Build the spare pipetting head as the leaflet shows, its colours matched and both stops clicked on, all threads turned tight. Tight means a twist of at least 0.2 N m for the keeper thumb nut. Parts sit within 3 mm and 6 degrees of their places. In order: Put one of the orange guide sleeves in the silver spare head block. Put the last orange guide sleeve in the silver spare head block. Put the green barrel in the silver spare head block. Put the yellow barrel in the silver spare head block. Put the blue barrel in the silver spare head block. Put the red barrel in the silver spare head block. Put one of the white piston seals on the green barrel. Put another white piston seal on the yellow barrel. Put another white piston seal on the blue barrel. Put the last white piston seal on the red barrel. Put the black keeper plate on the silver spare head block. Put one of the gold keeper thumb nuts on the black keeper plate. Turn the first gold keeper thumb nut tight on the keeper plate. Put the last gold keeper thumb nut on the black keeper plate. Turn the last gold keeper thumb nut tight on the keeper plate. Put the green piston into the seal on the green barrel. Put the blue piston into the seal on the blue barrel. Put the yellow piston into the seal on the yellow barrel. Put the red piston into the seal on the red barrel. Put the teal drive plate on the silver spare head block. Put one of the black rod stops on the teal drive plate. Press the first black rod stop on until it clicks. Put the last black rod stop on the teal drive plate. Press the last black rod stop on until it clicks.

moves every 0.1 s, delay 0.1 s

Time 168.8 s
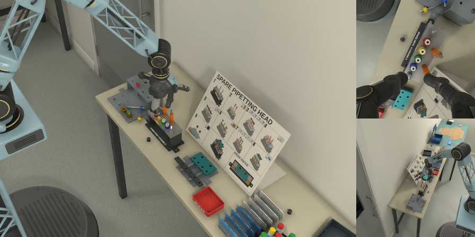C547 R489832571504600504555495583028t500474675i530624657m500525678r470625657e403683566

R530501448499513500500
R529500448499514500500
R528500448499513500500
R529501449500513500500
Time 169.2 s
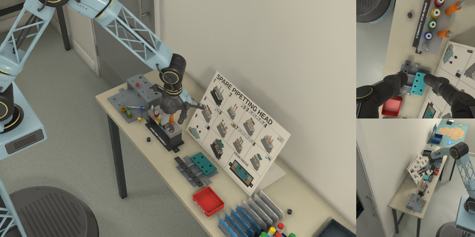C547 R501832550503600503569496572028t500473676i530624657m500525678r470625657e411688562

R527509453500512500500
R522523461500510500500
R514541475499506500500
R506553489
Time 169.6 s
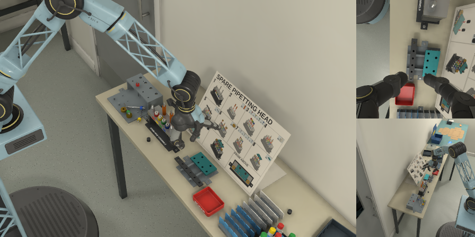C547 R511835531503600503580496559028t500473676i530624657m500525678r470625657e422695555

R501557498e527527500
R499555501500500499500e525527500
R499547501
R499535501
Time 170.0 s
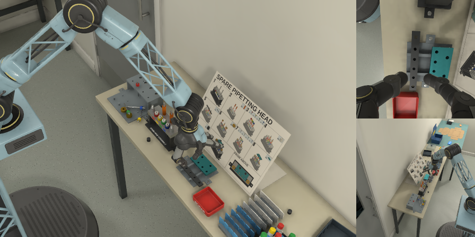C547 R512857528502600502582497558028t500473676i530624657m500525678r470625657e433707554

R500521501
hold
hold
hold
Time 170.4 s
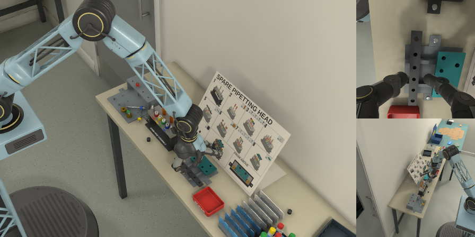C547 R512867528503600502582497557028t500473676i530624657m500525678r470625657e438712553

hold
hold
hold
R499500500
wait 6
R499506500
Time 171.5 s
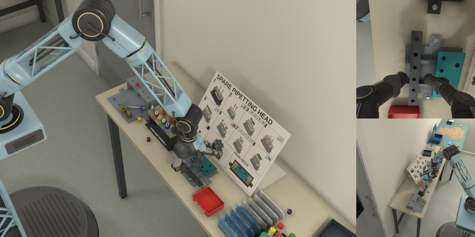C547 R512867528503600502582497557028t500473676i530624657m500525678r470625657e438712553

R498512500
R498515500
R500512501
R500507501
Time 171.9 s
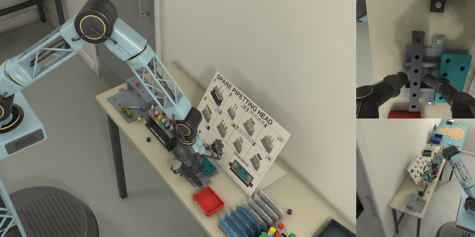C547 R512871528503600502582497557028t500473676i530624657m500525678r470625657e439714552

hold
hold
hold
Rt500508501m500492500
hold
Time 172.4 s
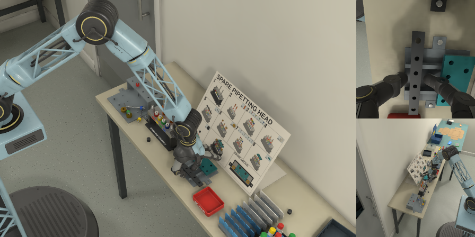C547 R512873528503600502582497557028t500474676i530624657m500525678r470625657e440715552

Rt500507500
hold
Rt500505499m500494499
Rt500507498m500491498
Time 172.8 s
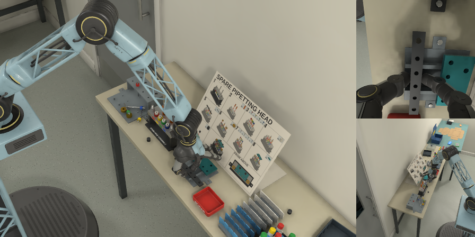C547 R512873528503600502582497557017t500479676i530624657m500520679r470625657e440715552

Rt500508498m500489497
Rt500509497m500487496
Rt500510496m500486494
Rt500511495
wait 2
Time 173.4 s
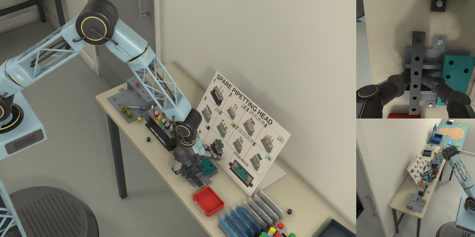C547 R512873528503600502582497557015t500480676i530624657m500518679r470625657e440715552

R500496500
R500491500
R500482500
R500474500
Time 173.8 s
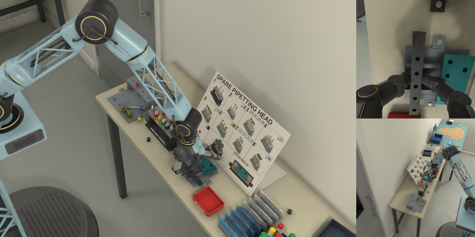C547 R512871528503600502582497557015t500481676i530624657m500519679r470625657e439714552

R500461500
R500451500
R499446501
R497447505e474474509
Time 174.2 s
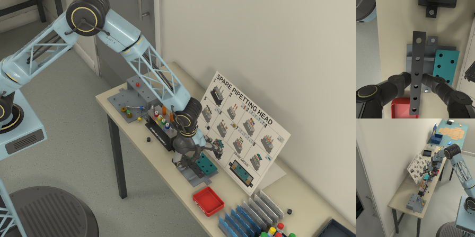C547 R512857528503600502582496558015t500481675i530624657m500519679r470625657e432706553

R491452516
R485459528
R479470538
R476481544
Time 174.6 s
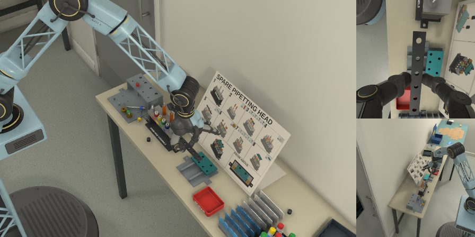C547 R509838534503600502582496557015t500481675i530624657m500519679r470625657e421695558

R475490548
R474496549
R474499549
R473500549
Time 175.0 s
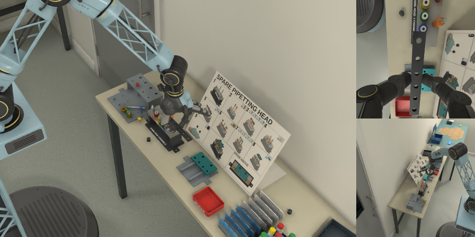C547 R499832552503600502582496557015t500481675i530624657m500519679r470625657e410688565

R474502549
R474506547
R479518538
R484528528e505508517
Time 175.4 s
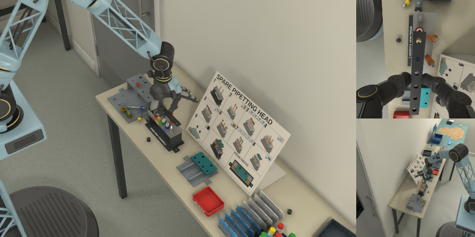C547 R489833572503600502582496557015t500481675i530624657m500519679r470625657e403685573

R492530515e511511513
R497523507e511509507
R499512501e507505502
hold
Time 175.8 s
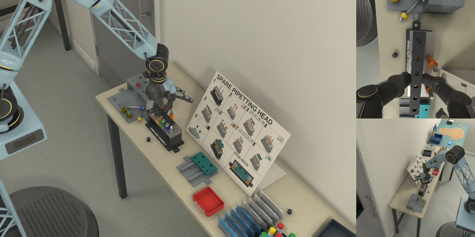C547 R485844580503600501582497557015t500481675i530624657m500519679r470625657e406689578

R500500500
hold
hold
R500501499502500498500
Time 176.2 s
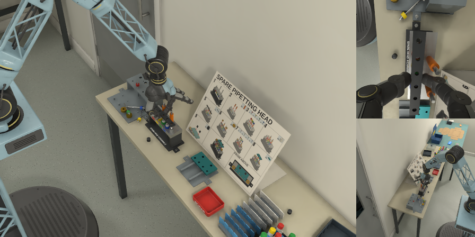C547 R485845580503600502582497557015t500481675i530624657m500519679r470625657e406689578

R499503499503500497500
R499504498502500497500
R500506499
R500508501
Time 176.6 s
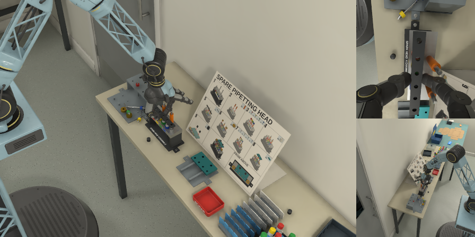C547 R485846579506600504582492557015t500481675i530624657m500519679r470625657e406688576

R500510500
R500509500
R500507500
R500504500
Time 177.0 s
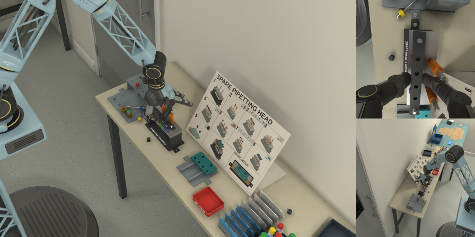C547 R485850580506600504582493557015t500481675i530624657m500519679r470625657e409690577

hold
hold
Rt500492500m500505500
Rt500487500m500509500
Rt500486499m500509500
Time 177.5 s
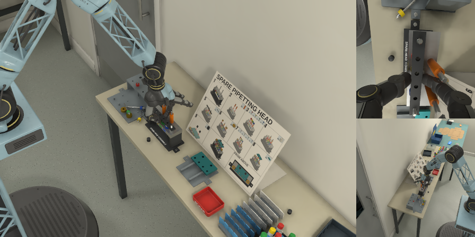C547 R485850580506600504582492557016t500480675i530624657m500519679r470625657e409690577

Rt500490500
Rt500499500m500500499
Rt500504501m500497500
Rm500497500
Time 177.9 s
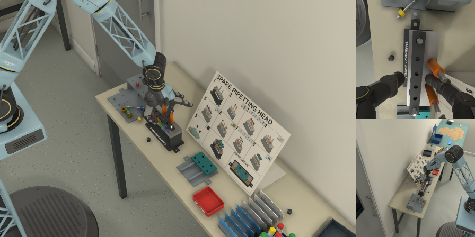C547 R485851580506600504582492557036t500468675i530624657m500528678r470625657e409690577

hold
hold
R500490500t500483495m500518495
R500479500t500486489m500515489
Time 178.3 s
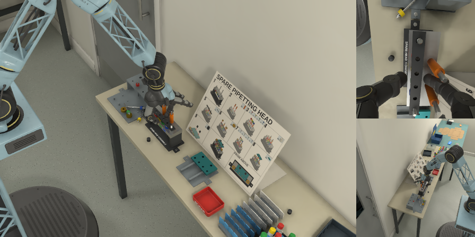C547 R485851580506600504582492557029t500473676i530624657m500525678r470625657e409690577

R499462501t500491485m500509485
R496456502500497500500t500501485m500498486
R493464506500487500500t500506490m500493491
R489481507499475501500t500505495m500491496
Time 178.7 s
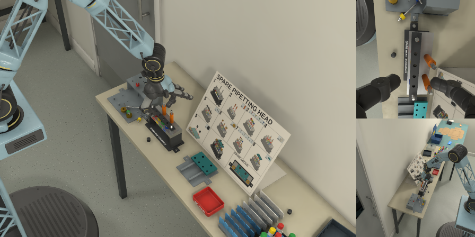C547 R484838580507600505581492558049t500462663i530624657m500535664r470625657e401684575

R487494510499467501500m500494499
R485499511499464501500t500502500m500495500
R483499511499464500500t500504502m500495500
R483500511499464500500t500507501m500495500e496497495
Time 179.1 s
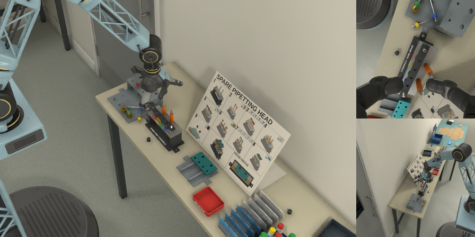C547 R480833584504600506551493586036t500468656i530624657m500527660r470625657e397681570

R484500512499465501500t500505501
R484500513499465501500t500504500
R484500512499465501500t500499500
R483500511499465500500t500500499i500499501m500496498r500498502
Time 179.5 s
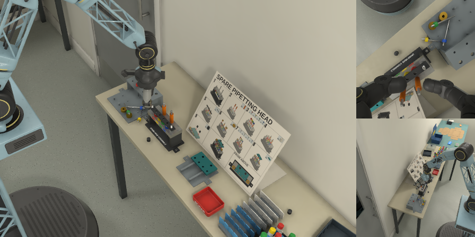C547 R473833589501600505504495600025t500474658i530624657m500522660r470625657e395680567

R483500512499465500500t500499500i500501500m500500501r500500501
R483500512499465500500t500501500m500499500
R484500511499465500500t500504499i500496503m500496499r500497502
R483500511499464500500t500502500i500499500m500501500r500500499
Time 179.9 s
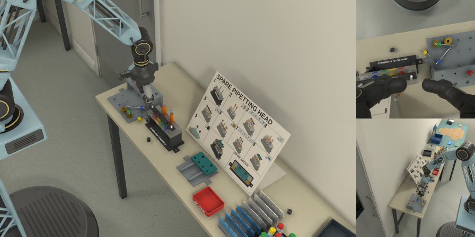C547 R466833593499600504456496590024t500473658i530625656m500521660r470625657e394678565

R483500512500464499500i500502498r500503498
R484500512500465499500i500503497r500503497
R484500512500465499500r500505496
R483500512500465500500i500505496
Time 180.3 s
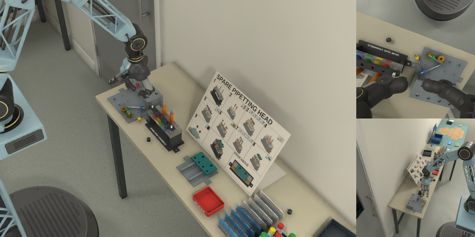C547 R460833598498600502418498557023t500475658i530621661m500521660r470623659e392677563

R483500512500465499500i500505496
R484500511500465499500
R485502510499465499500i500504496
R486505510499466499500i500502498e500500501
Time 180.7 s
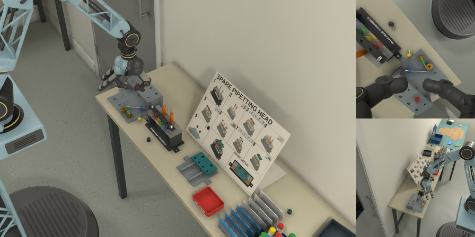C547 R453833603499600501401499511023t500475658i530623659m500522660r470625657e390676562

R487516510500472500500e507504505
R488528509500479500500
R492543505500489500500
R497552502
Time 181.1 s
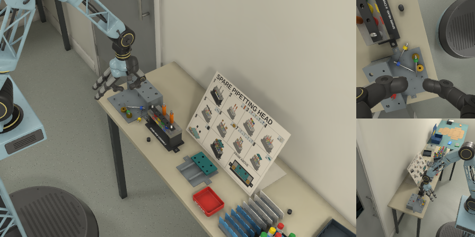C547 R448839606499600500404499472023t500475658i530625657m500522660r470625657e393678563

R499557500
R500554500
R500542500
R500528499
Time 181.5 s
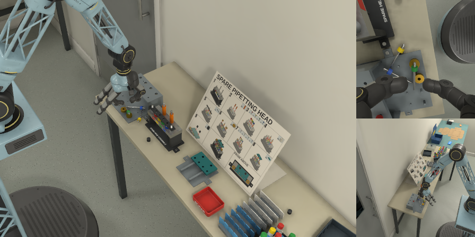C547 R447860607499600500405499468023t500475658i530625657m500522660r470625657e409689572

R500513499
hold
hold
hold
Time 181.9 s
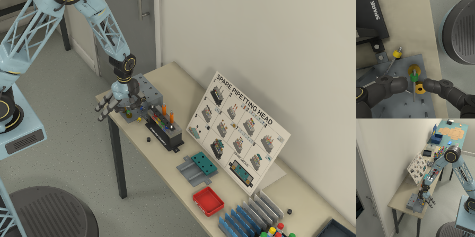C547 R447868607500600500405500468023t500475658i530625657m500522660r470625657e413693575

hold
R501505501
R501510501
R501512501
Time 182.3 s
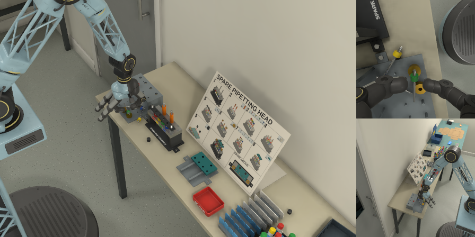C547 R447869607500600500405500468023t500475658i530625657m500522660r470625657e414693575

R501511500
R500509500
R500508500
hold
